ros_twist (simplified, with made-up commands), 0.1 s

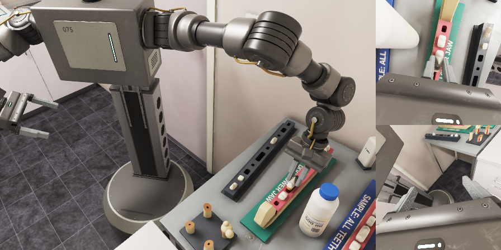R 355 -71 252, -31 79 -52, 95 28 -15, 110. L 336 680 94, 27 -20 -94, -58 -81 0, 18. Base. Camera 874 498 764, -72 -18 -66, -20 98 -5

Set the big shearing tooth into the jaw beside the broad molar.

right_twist: {linear: {x: 0.000, y: 0.000, z: 0.000}, angular: {x: 0.00, y: 0.00, z: 0.00}}
right_gripper: {position: 0.110}
left_twist: {linear: {x: 0.004, y: -0.001, z: -0.055}, angular: {x: 0.00, y: 0.00, z: 0.00}}
left_gripper: {position: 0.000}
cmd_vel: {linear: {x: 0.000, y: 0.000}, angular: {z: 0.00}}
